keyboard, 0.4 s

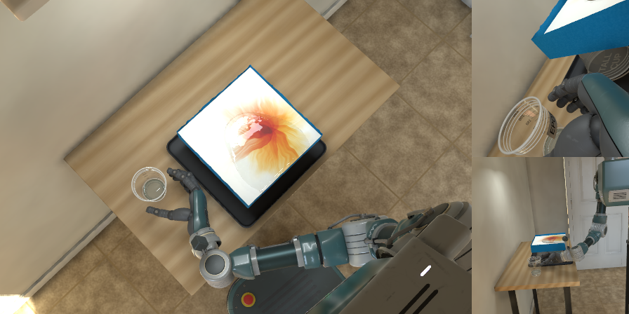R -157 1151 187, -88 26 40, 44 11 89, 84, tips 16 -4 125, 21 95 126, 4 95 126, -13 94 121, -28 95 107. Base. Camera 1224, 1 97 23, 100 -1 0

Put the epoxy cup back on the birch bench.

> d49 r42 s23 z8 thumb 0 1 0 index 0 1 0 ring 0 3 0
